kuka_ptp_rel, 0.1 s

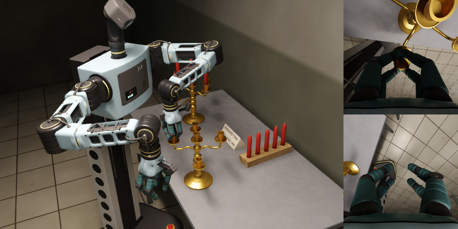R joints 93 72 -84 94 92 -99 120, 472 -400 1089, 0 0 -100, -13 -99 0, 28, tips 19 -22 131, 19 22 131, -19 22 131, -19 -23 131. L joints 96 16 -100 121 91 -80 -107, 295 -14 1006, 0 0 -100, 85 -52 0, 0, tips 20 6 129, 19 -5 129, -19 -2 129, -19 5 129. Torso joints 766. Base. Camera 993 -1059 1828, -48 72 -50, 85 52 -7

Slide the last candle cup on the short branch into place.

R: GRIP(28.2)
